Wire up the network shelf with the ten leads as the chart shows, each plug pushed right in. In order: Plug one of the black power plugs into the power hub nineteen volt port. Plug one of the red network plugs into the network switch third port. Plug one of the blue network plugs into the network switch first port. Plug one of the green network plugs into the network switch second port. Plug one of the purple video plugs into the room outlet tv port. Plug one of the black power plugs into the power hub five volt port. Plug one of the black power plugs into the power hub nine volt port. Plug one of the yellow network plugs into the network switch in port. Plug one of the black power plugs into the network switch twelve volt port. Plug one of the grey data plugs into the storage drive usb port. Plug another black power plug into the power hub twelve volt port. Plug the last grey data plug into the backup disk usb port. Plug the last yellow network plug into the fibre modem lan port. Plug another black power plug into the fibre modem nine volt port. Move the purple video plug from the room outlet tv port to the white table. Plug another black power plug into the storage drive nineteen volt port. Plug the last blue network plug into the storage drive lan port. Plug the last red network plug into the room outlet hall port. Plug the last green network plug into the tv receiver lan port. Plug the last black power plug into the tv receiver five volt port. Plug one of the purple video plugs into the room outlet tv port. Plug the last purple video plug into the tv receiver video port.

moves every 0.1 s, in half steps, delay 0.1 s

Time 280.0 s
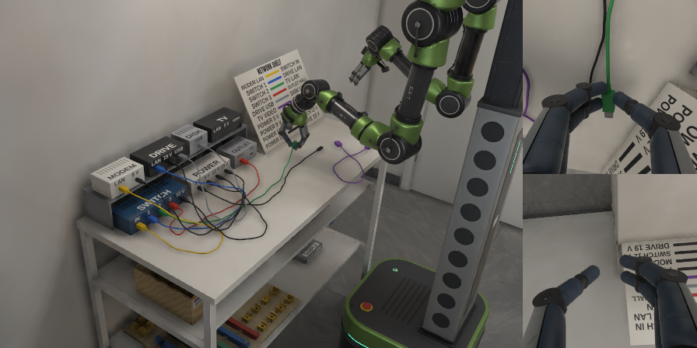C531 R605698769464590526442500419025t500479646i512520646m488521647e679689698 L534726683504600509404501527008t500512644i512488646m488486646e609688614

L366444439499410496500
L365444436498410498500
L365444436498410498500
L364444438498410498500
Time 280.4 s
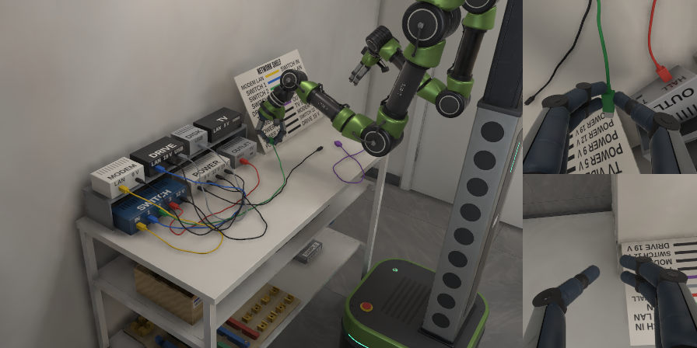C531 R605698769464590526442500419025t500479646i512520646m488521647e679689698 L513718673502599510402504479008t500512644i512488646m488486646e596685622

L364446438498410498500
L368448441498412498500
L379468462498426498500
L399490485498444498500
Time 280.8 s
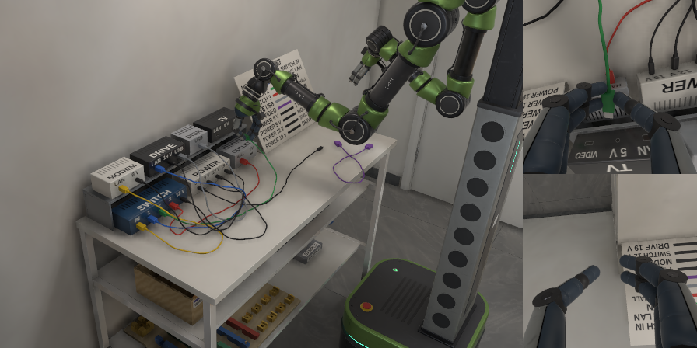C531 R605698769464590526442500419025t500479646i512520646m488521647e679689698 L492710664499599510423506437008t500512644i512488646m488486646e579678629

L427506504500466500500
L453512510500480500500
L477510509
L490504506
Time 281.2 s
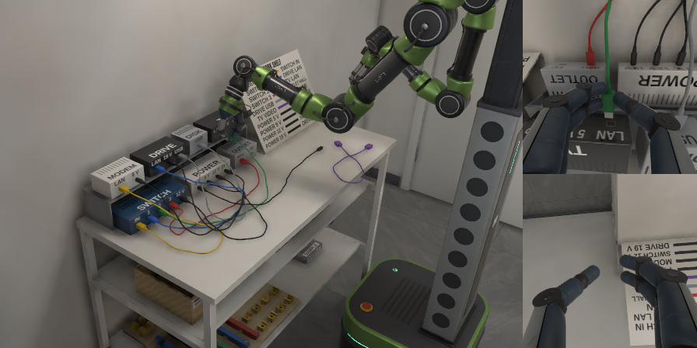C531 R605698769464590526442500419025t500479646i512520646m488521647e679689698 L482712665498599510434506425008t500512644i512488646m488486646e570672632

hold
L502500500500500502500
hold
hold
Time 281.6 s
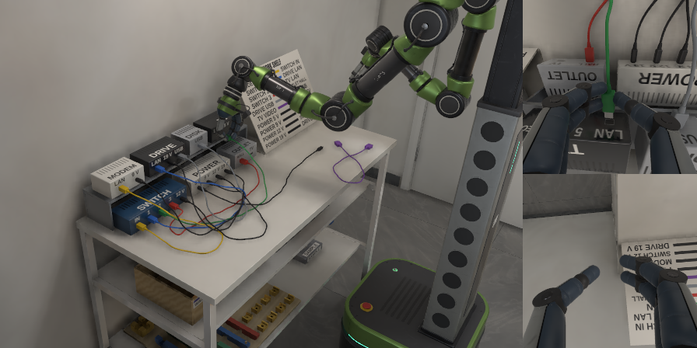C531 R605698769464590526442500419025t500479646i512520646m488521647e679689698 L482712665498599510434506425008t500512644i512488646m488486646e569672632

hold
L500498500501502496500
L496498501502504490500
L492498500504506484500
L492498500506506481500
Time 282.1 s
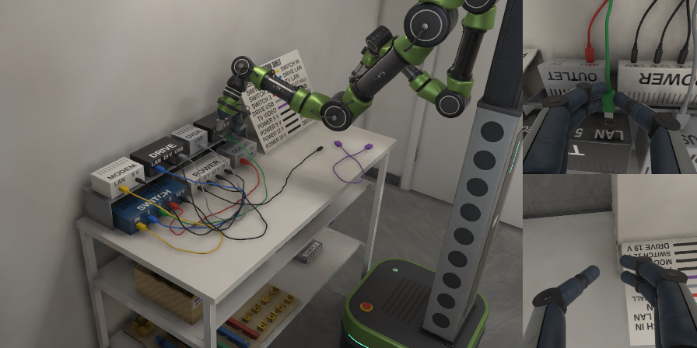C531 R605698769464590526442500419025t500479646i512520646m488521647e679689698 L482712666500599510433508426008t500512644i512488646m488486646e567671633

L489498502506506483500
L491498504
L490496506501502494500
L492498506
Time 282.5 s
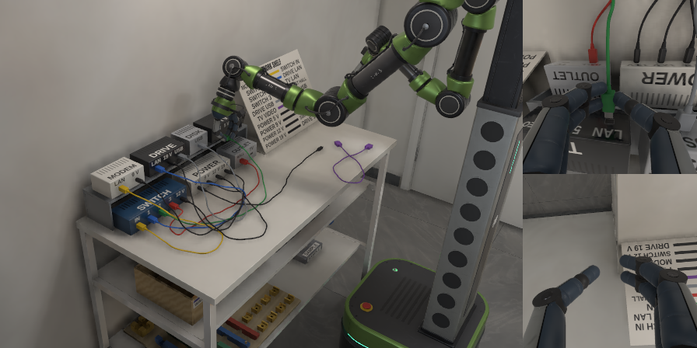C531 R605698769464590526442500419025t500479646i512520646m488521647e679689698 L480713666509599513432516428008t500512644i512488646m488486646e563667633

L490496508
L490498508
L490498508
L490498508
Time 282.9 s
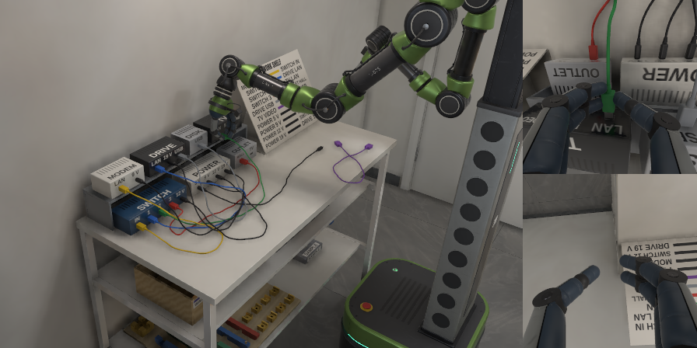C531 R605698769464590526442500419025t500479646i512520646m488521647e679689698 L478712667510599513432516428008t500512644i512488646m488486646e561665635

L490498508
L490498510
L488498509
L487498511
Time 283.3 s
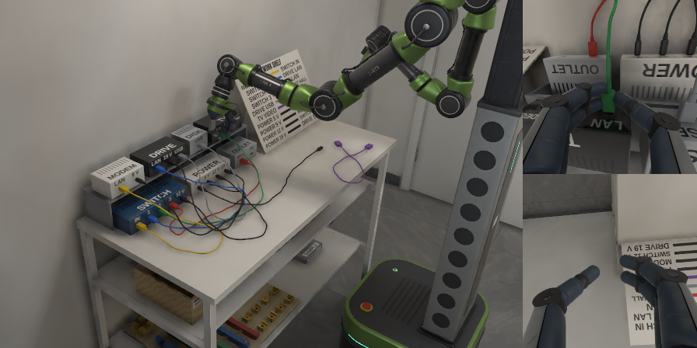C531 R605698769464590526442500419025t500479646i512520646m488521647e679689698 L477712668510599512432516428008t500512644i512488646m488486646e560664635

L485496511
L482496514
L480496514
L483498512
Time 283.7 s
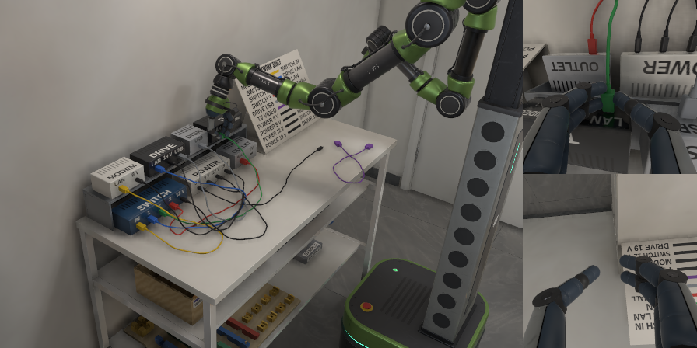C531 R605698769464590526442500419025t500479646i512520646m488521647e679689698 L476713669511599512432516428008t500512644i512488646m488485646e558662636

L480496516
L478496517
L498502502500500500500
L500500502502500502500
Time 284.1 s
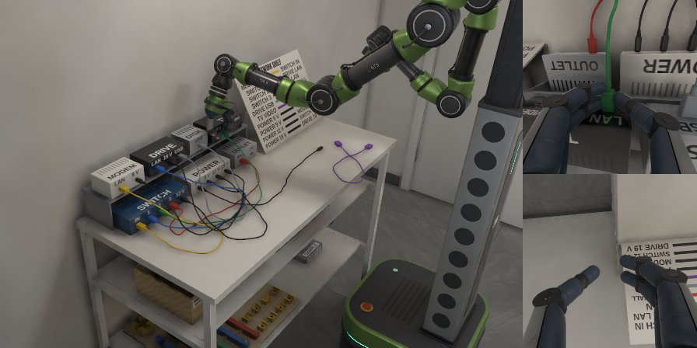C531 R606698768464589526442500419025t500479646i512520646m488521647e679689698 L475713669512599512432516428008t500511643i512487647m488485646e557661637

hold
hold
hold
L497498503
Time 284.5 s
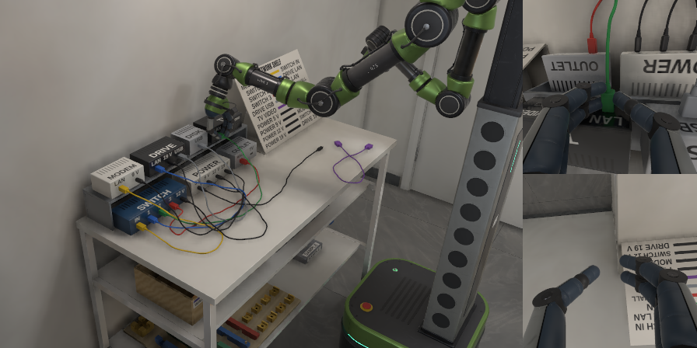C531 R605698769464590526442500419025t500479646i512520646m488521647e678689698 L475713669511599512432516428008t500511643i512487647m488485646e558662636

hold
L499496504502498502500t500488495i500512495m500512496
Lt500497499i500504498m500505498
Lt500507502i500495500m500497500
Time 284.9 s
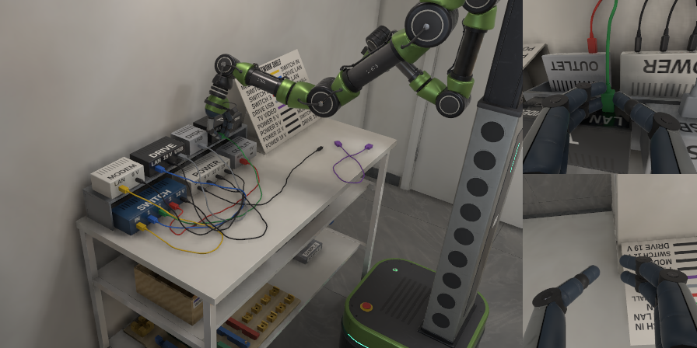C531 R605698769464590526442500419025t500479646i512520646m488521647e679689698 L476713669511599512432516428008t500512644i512487647m488485646e558662636

L502496502502500502500t500509502i500493500m500495500
L504488499t500509501i500492500m500495500
L510476494502504500500t500505501i500494500
L533468497502514502500i500498500
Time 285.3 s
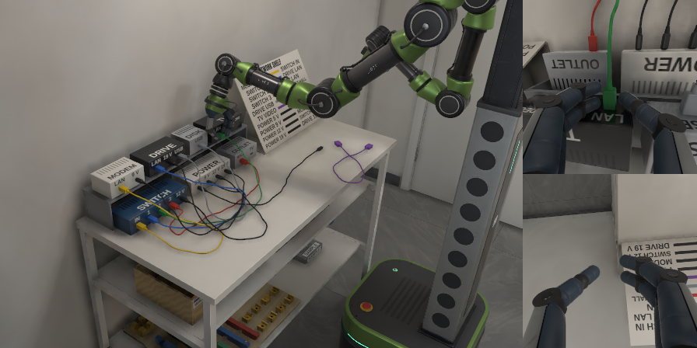C531 R605698769464590526442500419025t500479646i512520646m488521647e679689698 L475712670510599513432516428023t500521645i512480647m488481646e559663636

L564464506501530504500t500499500m500500501
L601478525503546507500t500497499i500502500m500502500
L628502541503560507500t500490497i500507498m500507498
L648522554503568507500t500496499i500503499m500503499
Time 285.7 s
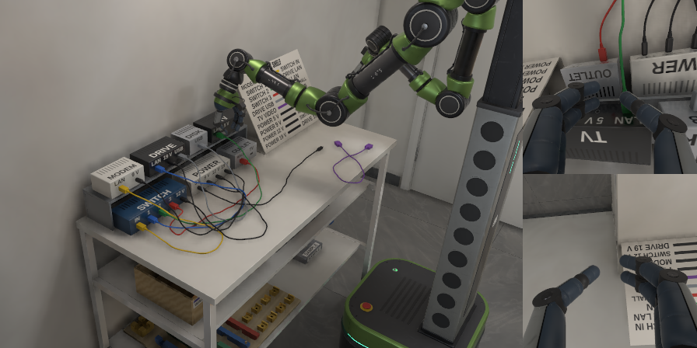C531 R605698769464590526442500419025t500479646i512520646m488521647e679689698 L488708672509599512418515444019t500518645i512481646m488482646e570672634

L655534560503572507500t500491497i500507498m500507498
L658538563505574507500t500504501i500499501m500498501
L658540563504574509500t500505502
L658540563506574510500
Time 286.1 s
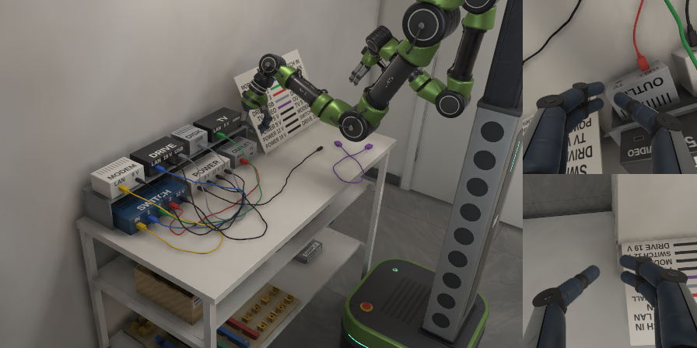C531 R605698769464590526442500419025t500479646i512520646m488521647e679689698 L509713681509599510404512475014t500515644i512484646m488485646e584680631

L658540563506574508500t500502501
L658540563505574507500
L658542563505574507500
L658542563505574507500
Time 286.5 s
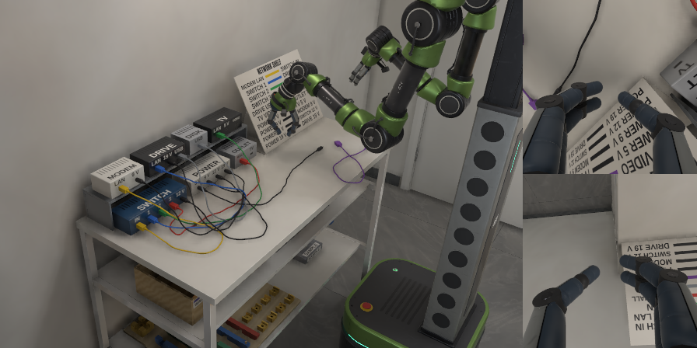C531 R605698769464590526442500419025t500479646i512520646m488521647e679689698 L533719692508599508401507515019t500519645i512483646m488482646e600686624

L656542562505572507500
L643544555505566507500
L621548546505558505500
L585546532505542503500
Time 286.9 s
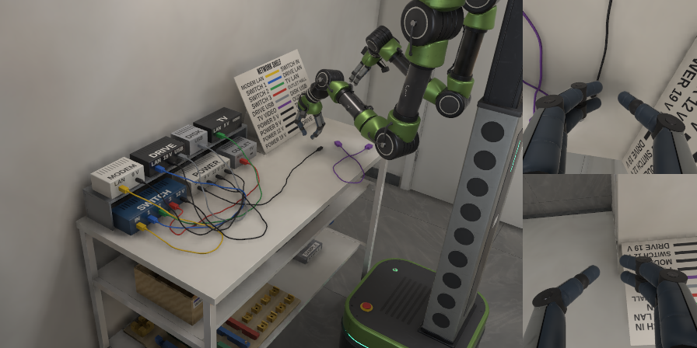C531 R605698769464590526442500419025t500479646i512520646m488521647e679689698 L557726702506600507414502551019t500519645i512483646m488482646e610688617

L549542519504526501500
L523530507
hold
hold
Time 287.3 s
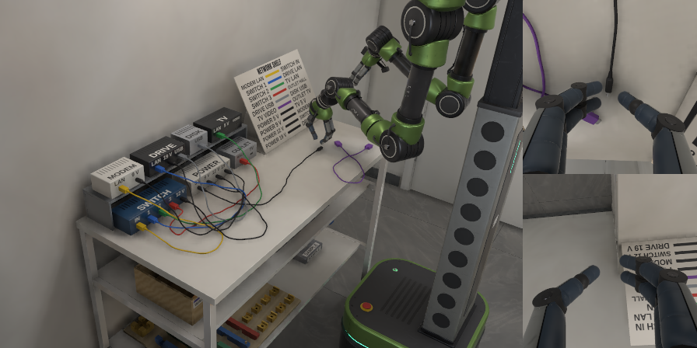C531 R605698769464590526442500419025t500479646i512520646m488521647e679689698 L565732705506600507423500563019t500519645i512483646m488482646e613688613

hold
L500500498
hold
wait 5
L500514500500502502500
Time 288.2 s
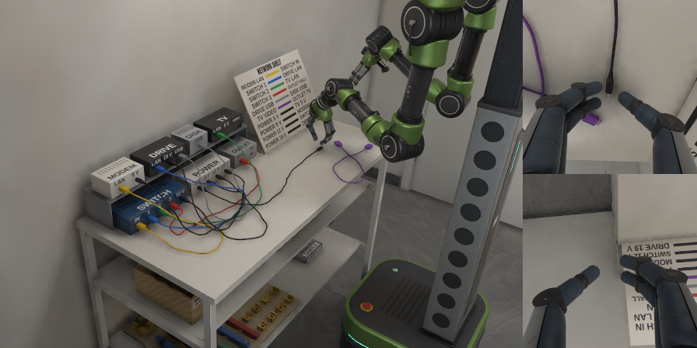C531 R605698769464590526442500419025t500479646i512520646m488521647e679689698 L565733705506600507423500564019t500519645i512483646m488482646e613688613

L500528502497502503500
L500540502
L500542502
L500538500
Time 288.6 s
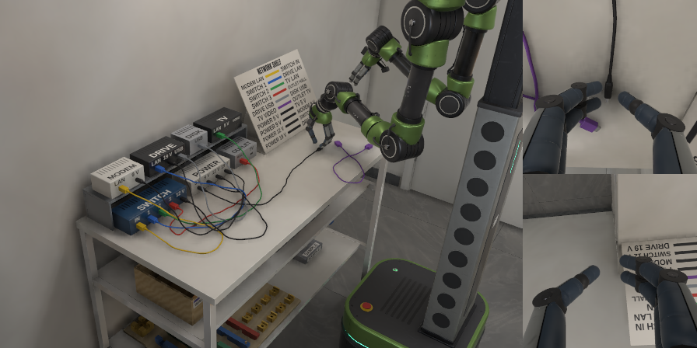C531 R605698769464590526442500419025t500479646i512520646m488521647e679689698 L565738706505600506423500564019t500519645i512483646m488482646e613688613

L502532498t500496500i500504500m500504500
L502520498t500495500m500505500
Lt500495500i500505500
Lt500495500i500504500m500505500
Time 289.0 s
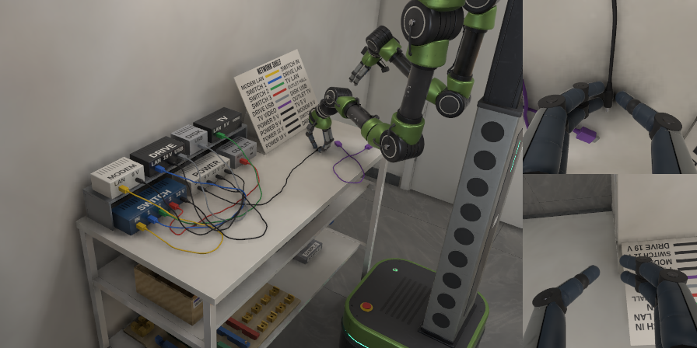C531 R605698769464590526442500419025t500479646i512520646m488521647e679689698 L565741706505600506423500564013t500515645i512485646m488486647e613688613

L500506498t500495500m500505500
Lt500500499i500504500m500501500
Lt500496498i500503499m500503498
Lt500489495i500508497m500509496
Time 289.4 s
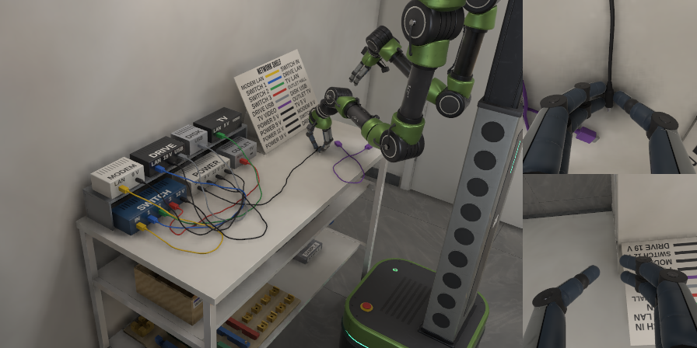C531 R605698769464590526442500419025t500479646i512520646m488521647e679689698 L565741706505600506423500564009t500513645i512487646m488488647e613688613

Lt500482492i500513495m500514494
Lt500482491i500513495m500514494
L500502498t500483492i500513495
L500490498t500484492m500514494
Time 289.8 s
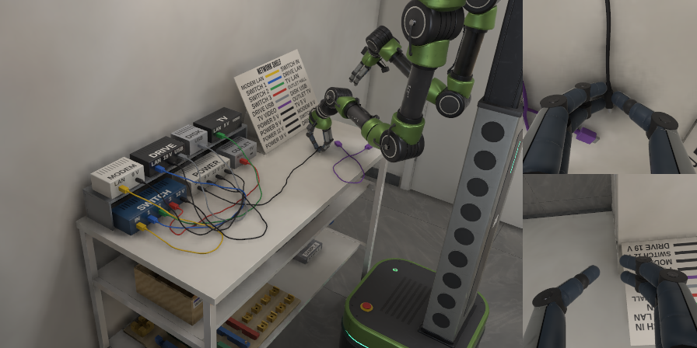C531 R605698769464590526442500419025t500479646i512520646m488521647e679689698 L565742706505600506423500564005t500510644i512488645m488488646e613688613

L498472498502496500500
L487444493502486498500t500487494i500511496m500513495
L471422483500474498500t500490496i500509497m500510496
L435420469501454496500
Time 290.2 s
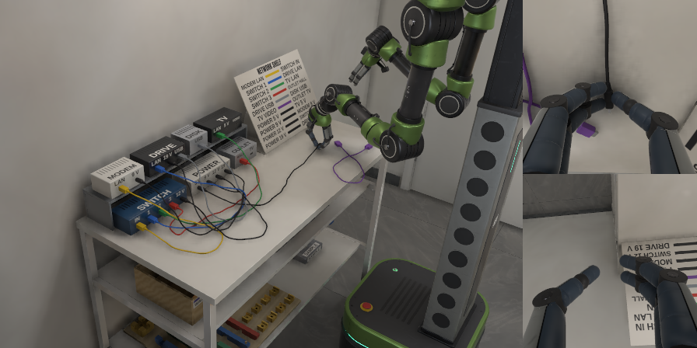C531 R605698769464590526442500419025t500479646i512520646m488521647e679689698 L563735705505600507420500560006t500511644i512487646m488488646e613688614

L400430453501438496500
L374442442501424494500t500488495i500511496m500512495
L363448436499418494500t500486493i500513495m500513494
L359450435499416494500t500484492i500514494m500515493
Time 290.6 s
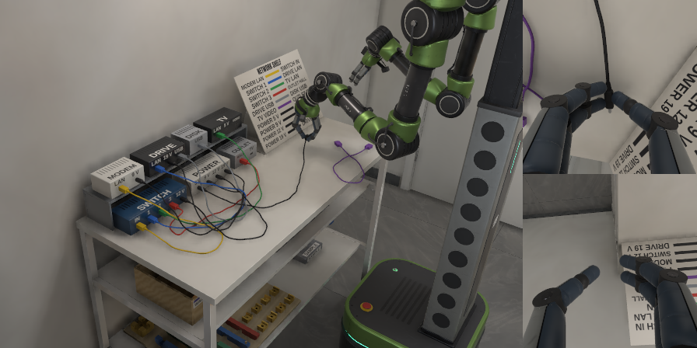C531 R605698769464590526442500419025t500479646i512520646m488521647e679689698 L546725697505599510404503527006t500511644i512488646m488488646e609688618

L359452433499416494500m500514494
L359452433499416496500
L359450433499416496500t500485493
L357450433499416496500
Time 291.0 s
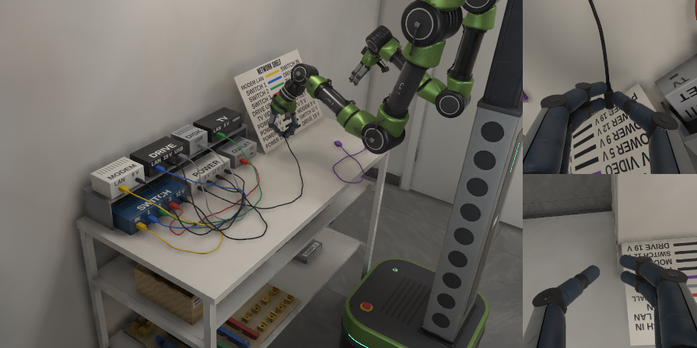C531 R605698769464590526442500419025t500479646i512520646m488521647e679689698 L527719688504599512401506488005t500510644i512488646m488489646e601686623

L357450433499416494500
L357452435499416494500
L362456440499420496500
L381476463499436496500
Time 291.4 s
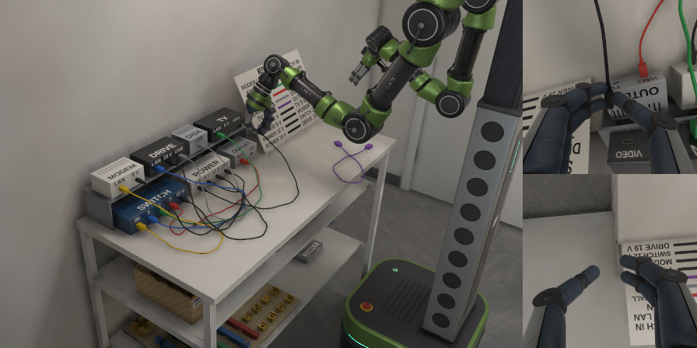C531 R605698769464590526442500419025t500479646i512520646m488521647e679689698 L504712678503599514417510446005t500510644i512488646m488489646e586681630

L406498489498454498500
L435512506
L460514513500486500500
L479508510
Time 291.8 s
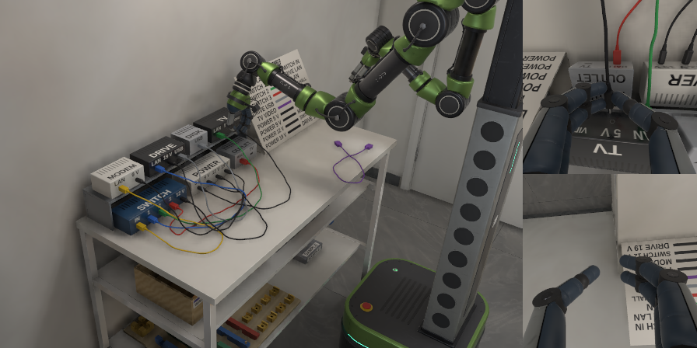C531 R605698769464590526442500419025t500479646i512520646m488521647e679689698 L489711675501599513433511427005t500510644i512488646m488489646e573673635

Lt500490496i500510496m500511496
Lm500510496
L500500500500500502500
Lt500490496
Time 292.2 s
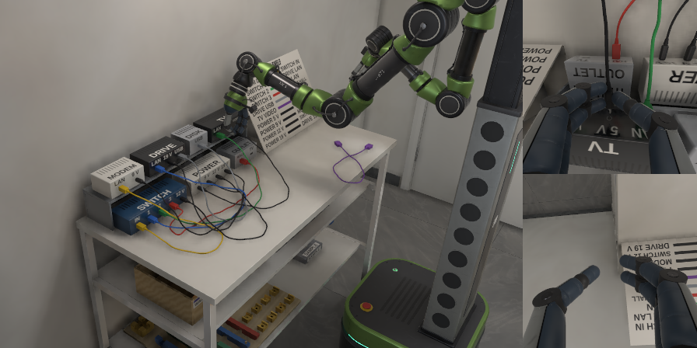C531 R605698769464590526442500419025t500479646i512520646m488521647e679689698 L487712676501599514434511425006t500511644i512488646m488488646e570671636

hold
hold
L498498500503506495500
L491496502506512491500
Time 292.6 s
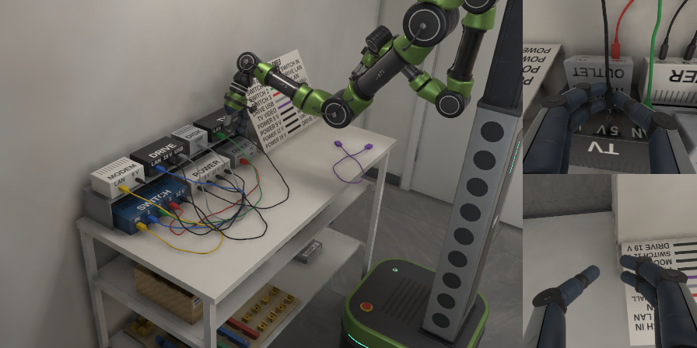C531 R605698769464590526442500419025t500479646i512520646m488521647e679689698 L487712676501599514434511426006t500511645i512488646m488488646e570671636

L489496504507512489500
L488498508504508493500
L490498508
L490498508
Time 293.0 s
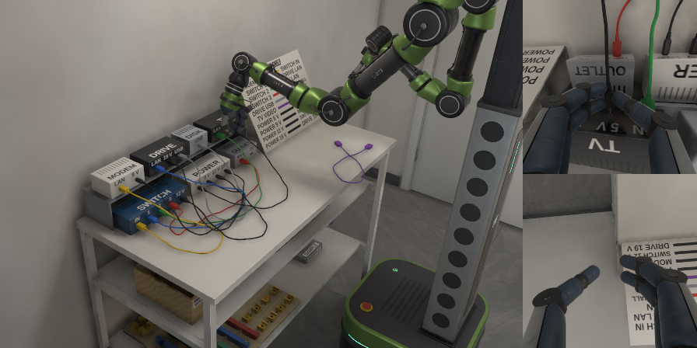C531 R605698769464590526442500419025t500479646i512520646m488521647e679689698 L485712678506599516431516430006t500511645i512488646m488488646e567669637

L490496506
L490498506
L490498508t500489496i500511496m500511496
L488498509t500487495i500512495m500513495
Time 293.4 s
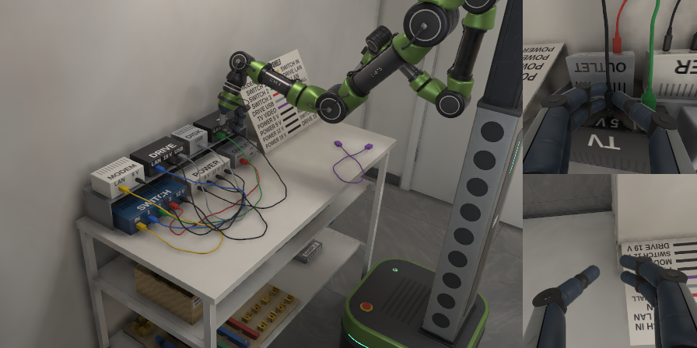C531 R605698769464590526442500419025t500479646i512520646m488521647e679689698 L484712678507599516431516430006t500511645i512488646m488488646e566667638

L485498511t500486494i500514494m500514494
L485498511t500485493m500515493
L483498512
L480498514i500515493
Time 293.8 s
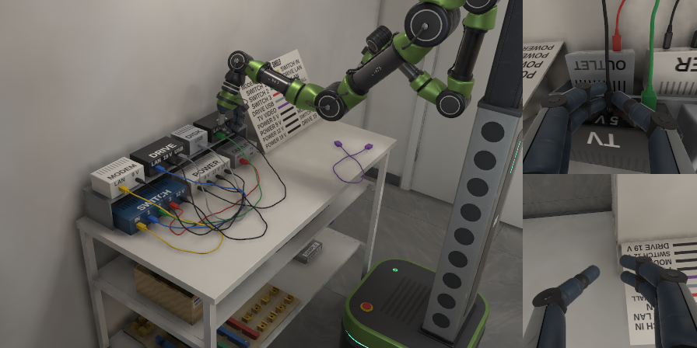C531 R605698769464590526442500419025t500479646i512520646m488521647e679689698 L483712679507599516431516430005t500511645i512488646m488488646e564666639

L480500514
L480496514t500484492i500513495m500514494
L478496515
L475496519
